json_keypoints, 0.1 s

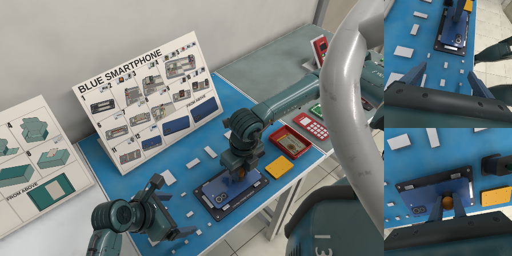R 350 -191 847, 0 0 -100, -26 -97 0, 23. L 403 9 867, -16 -62 -76, -97 26 0, 100. Base. Camera 151 191 1525, 46 -48 -75, -77 -64 -7
{"right": {"points": [350.3, -190.5, 966.8, 355.7, -170.1, 846.8, 344.6, -211.4, 846.9]}, "left": {"points": [422.7, 84.0, 958.7, 345.0, 24.6, 866.8, 460.9, -6.1, 866.9]}, "base": [0.0, 0.0, 0.000]}

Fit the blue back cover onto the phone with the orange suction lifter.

{"right": {"points": [351.2, -190.7, 965.8, 353.7, -181.1, 845.8, 348.6, -200.7, 845.9]}, "left": {"points": [422.8, 83.9, 958.7, 345.0, 24.6, 866.9, 460.9, -6.2, 866.9]}, "base": [0.1, 0.0, 0.000]}
